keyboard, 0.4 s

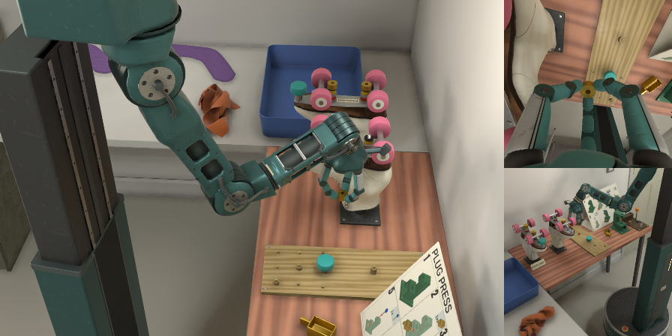R 199 1066 1175, 1 100 0, -40 0 -92, 21, tips 0 -18 152, 16 9 152, -17 10 152. Base. Camera 1261, -1 64 77, 100 2 0

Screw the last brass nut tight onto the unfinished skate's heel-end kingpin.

> d14 r76 w48 q25 x14
